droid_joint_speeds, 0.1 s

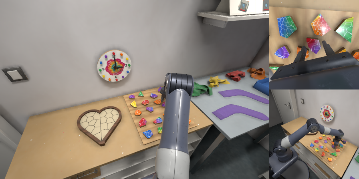R joints 33 63 50 0 68 38, 571 -329 41, -1 0 -100, -94 -34 1, 58. Torso joints 472. Base. Camera 22 123 710, 73 -26 -63, -34 -94 0

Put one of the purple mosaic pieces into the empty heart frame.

[0.00, 0.05, 0.00, 0.00, -0.05, 0.00, 0.47, 0.000, 0.000, 0.000, 0.00]
